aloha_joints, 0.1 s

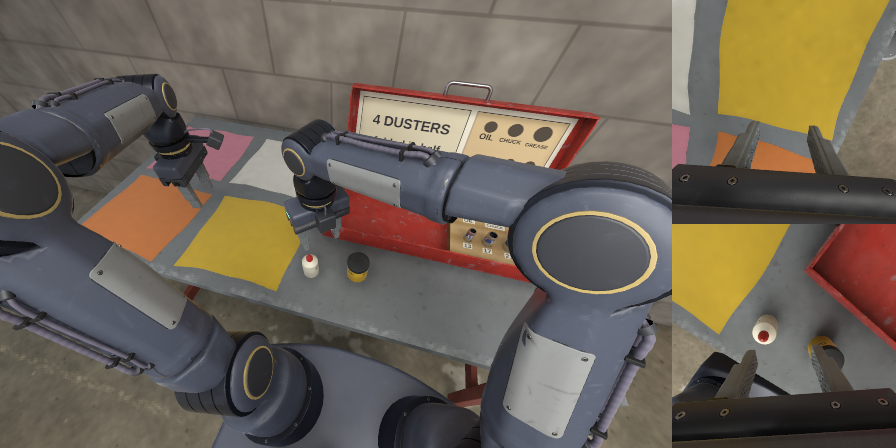R joints -47 42 13 80 -20 77 23, 339 147 133, 0 -1 -100, 69 -72 1, 60. L joints 11 5 -16 90 -17 77 -103, 365 448 152, 0 -1 -100, -98 -20 0, 52. Torso joints 384. Base. Camera 43 23 591, 59 18 -79, 29 -96 0
[0.197, 0.083, -0.280, 1.574, -0.292, 1.336, -1.800, 0.48, -0.822, 0.735, 0.234, 1.403, -0.350, 1.344, 0.393, 0.54, 0.384, 0.000, 0.000, 0.000]

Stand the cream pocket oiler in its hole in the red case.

[0.231, 0.100, -0.295, 1.551, -0.281, 1.324, -1.928, 0.48, -0.845, 0.790, 0.240, 1.443, -0.360, 1.254, 0.414, 0.54, 0.384, 0.000, 0.000, 0.000]
